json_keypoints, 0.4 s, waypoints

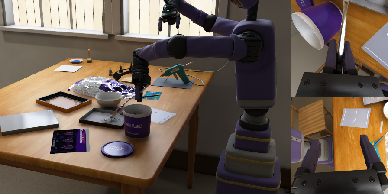R 408 -69 325, -15 81 -57, 97 3 -22, 68. L 434 243 99, -17 62 -77, -13 -78 -61, 10. Camera -1 1486 580, 29 -89 -34, -95 -32 1
{"right": {"points": [425.9, -166.4, 393.4, 364.8, -70.5, 335.1, 450.5, -68.0, 315.5]}, "left": {"points": [454.8, 169.0, 190.9, 432.4, 231.5, 89.8, 436.3, 255.3, 108.2]}}

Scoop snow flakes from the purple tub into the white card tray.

{"right": {"points": [425.9, -166.2, 393.5, 364.8, -70.3, 335.1, 450.6, -67.9, 315.7]}, "left": {"points": [449.8, 163.7, 186.1, 435.4, 252.2, 105.8, 445.6, 263.8, 119.3]}}
